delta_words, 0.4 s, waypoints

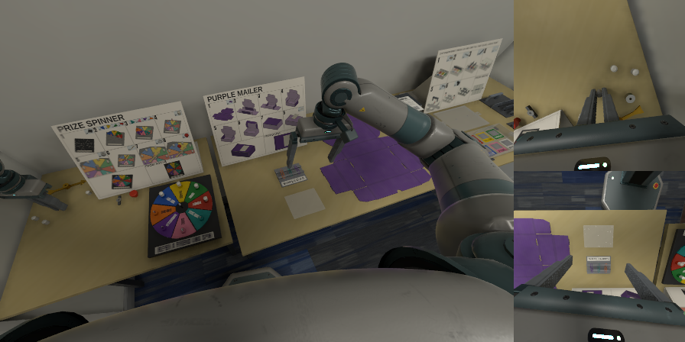R 172 498 371, 0 100 0, -99 0 -17, 128. L -743 687 293, 0 100 1, -100 0 -2, 14. Base. Camera 1517, 0 83 55, 100 0 0

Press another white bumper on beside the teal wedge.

R near 1 L right 13 up 45 near 2 tipaway 0 close 14 B500500500
